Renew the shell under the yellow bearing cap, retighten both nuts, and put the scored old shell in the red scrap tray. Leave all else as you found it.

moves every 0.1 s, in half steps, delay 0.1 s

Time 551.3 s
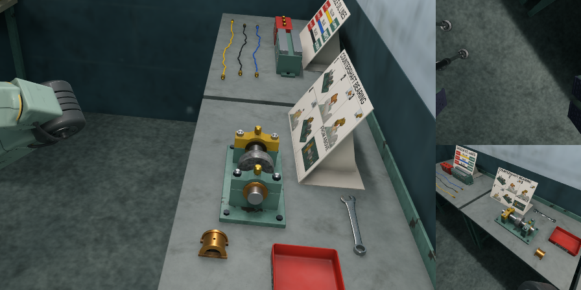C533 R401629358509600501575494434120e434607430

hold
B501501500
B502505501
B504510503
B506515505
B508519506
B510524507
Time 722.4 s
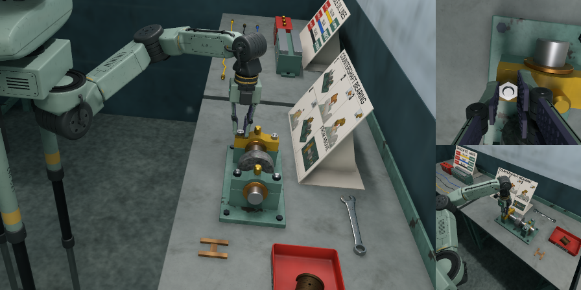C533 R529667527500600500599500484018e459629580

R500500500500620500500e500500500
R500500500500618500500e500500500
R500498500500618500500e500500500
R500500500500620500500e501506502
R500500500500612500500e501506502
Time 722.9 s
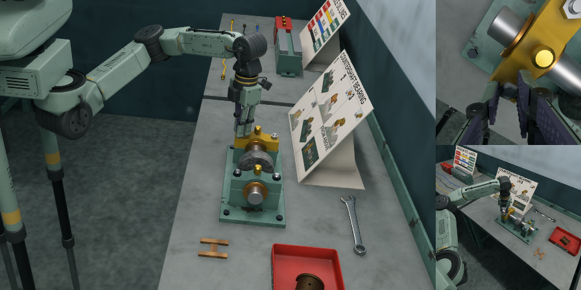C533 R529667527500600500534500406018e460629580

R500500500500572500500
R500498500500528500500
hold
hold
hold
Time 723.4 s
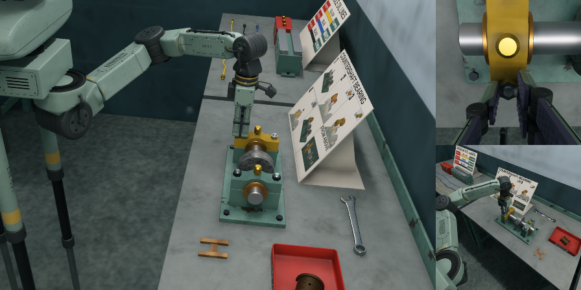C533 R529667527500600500492500400018e460629580

hold
R500498500500494500514
R500498500500482500509e494490499
R500500500500444500500
R500502500500404500500e486472499
R500502500500384500500
R498500501500382500500e483462496
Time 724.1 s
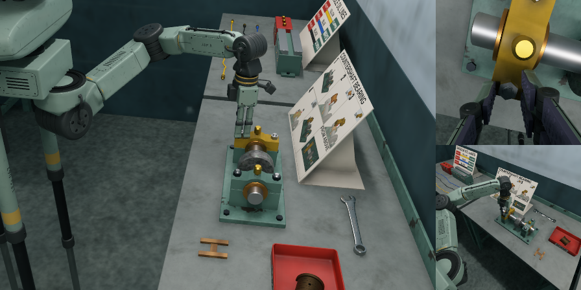C533 R529667527500600500539500408027e458624580

R500500500500380500500
R500498500500380500500e493486498
R500500500500380500500
R500502500500378500500e497498500
R500500500500380500500
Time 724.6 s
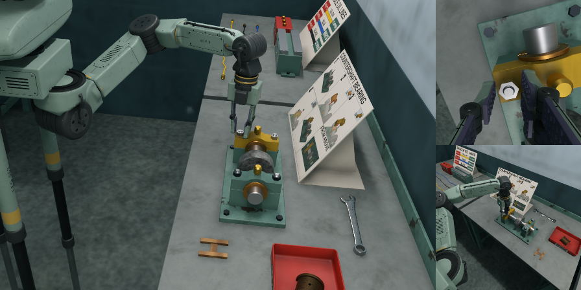C533 R529667528500600500600500491027e456619579

R500500500500380500500e501504502
R500498500500380500500e501504502
R500500500500382500500
R500500500500378500500e500498500
R500500500500376500500e501504502
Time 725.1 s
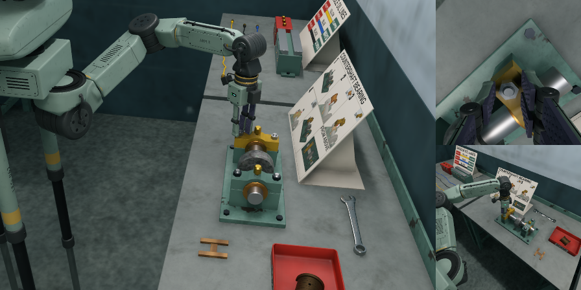C533 R529667528500600500556500583027e456619579

R500502500500376500500e504508502
R500500500500378500500
R500498500500380500500e503504500
R500500500500378500500
R500502500500380500500e503504500
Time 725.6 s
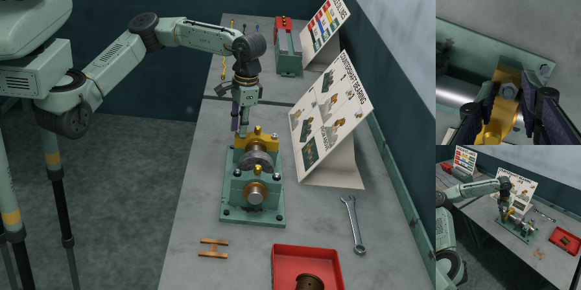C533 R529667527500600500452500588027e456619579

R500500500500380500500
R500500500500380500500e501506502
R500500500500378500500
R500500500500380500500
R500498500500388500500e497496500
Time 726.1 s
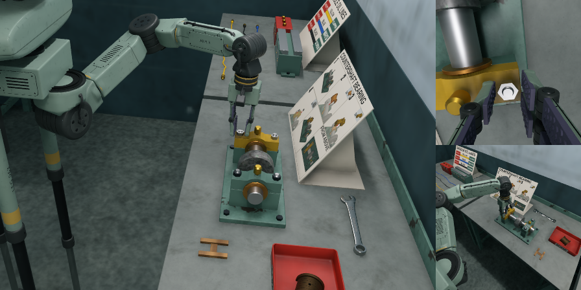C533 R529667527500600500400500500027e456618578

R500498500500426500500
R500502500500470500500
hold
hold
R500500500500504500482
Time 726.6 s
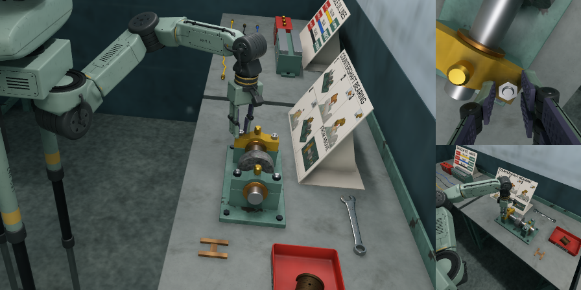C533 R529667527500600500410500457027e456618578

R500500500500508500500
R500500500500518500500
R500500500500530500500
R500500500500564500500
R500500500500598500500
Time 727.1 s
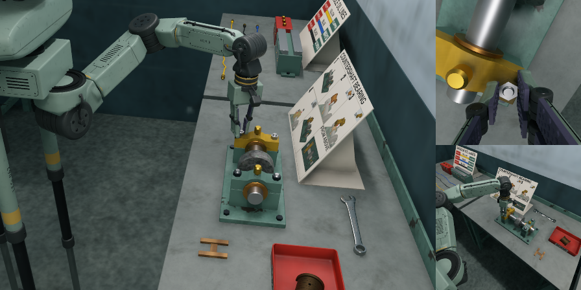C533 R529667527500600501404500473019e457621579

R500500500498618501500e514536507
R500500500498620501500
R500500500500618500500e511530504
R500500500500618500500e501506502
R500500500500620500500e500498500
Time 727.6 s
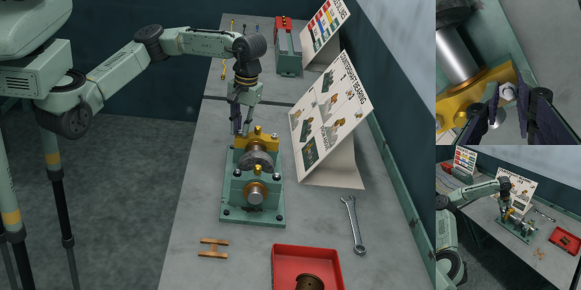C533 R529667527500600500427500569018e459628580

R500500500500618500500e500500500
R500500500500620500500e497496500
R500500500500618500500e500502500
R500500500500620500500e497494500
R500500500500620500500e500498500
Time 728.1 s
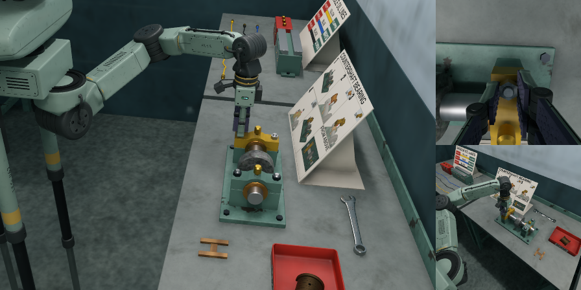C533 R529667527500600500524500597018e459628580

R500500500500620500500e503506500
R500500500500618500500e500500500
R500500500500620500500e500502500
R500500500500620500500e497494500
R500500500500618500500e498500501
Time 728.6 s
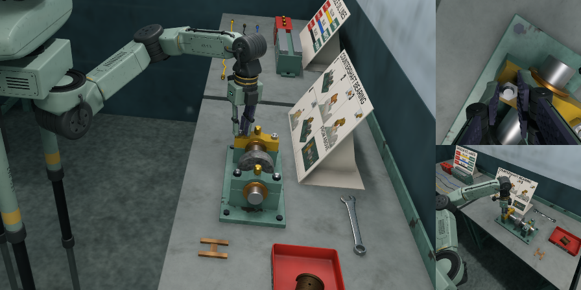C533 R529667527500600500597500525018e459628580

R500500500500616500500e501506502
R500500500500618500500e500500500
R500500500500618500500e500500500
R500500500500622500500e500498500
R500500500500618500500e497496500
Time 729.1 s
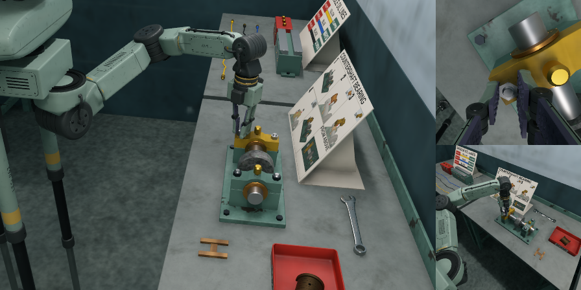C533 R529667527500600500570500428018e459628580

R500500500500620500500e503506500
R500500500500612500500
R500500500500574500500e508518501
R500500500500528500500
hold
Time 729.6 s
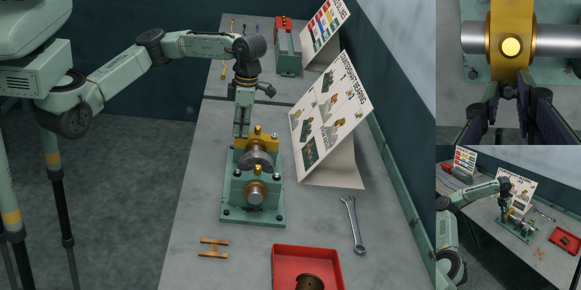C533 R529667527500600500492500400018e460631581

hold
R500500500500494500515
R500500500500480500509
R501498502500442500500e492482499
R501498502500406500500
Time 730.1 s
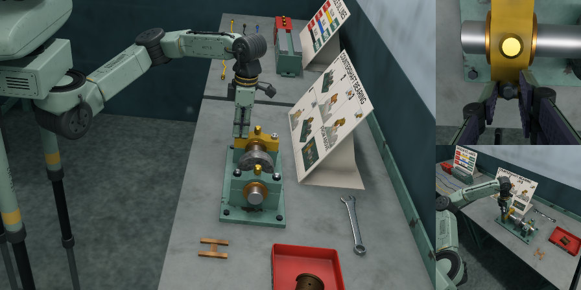C533 R529667527500600500510500401027e460629580

R503498503500386500500e487470497
R503500503500378500500e486464496
R500500503500378500500
R498500501500378500500e482462494
R497500500500378500500e486474496
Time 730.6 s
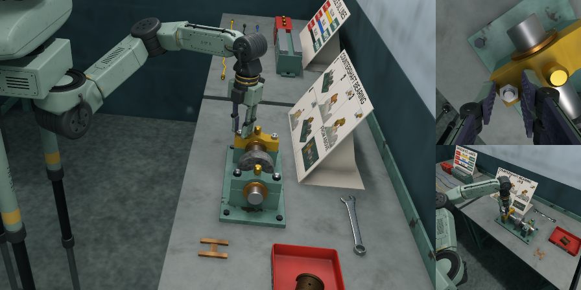C533 R529667528500600500592500460027e456621579

R496498501500380500500e493492501
R497500500500380500500e498504504
R497500500500378500500e497502503
R499500498500380500500
R499500498500380500500e498500501
